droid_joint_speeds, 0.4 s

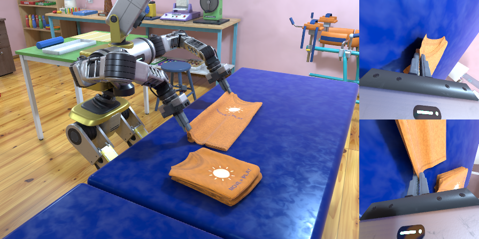R joints 110 25 -117 134 -123 76 25, 385 -71 53, 56 2 -83, 83 2 56, 4. L joints 108 102 -115 137 59 -61 -46, 371 365 53, 56 1 -83, 83 2 56, 4. Torso joints 230. Base. Camera 922 -1038 615, -46 78 -43, 87 50 -1

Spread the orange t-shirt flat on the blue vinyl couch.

[-0.15, -0.07, -0.09, 0.04, -0.20, 0.05, 0.16, 0.95, -0.13, 0.08, -0.11, 0.06, -0.19, 0.12, 0.06, 0.96, 0.000, 0.000, 0.000, 0.000]
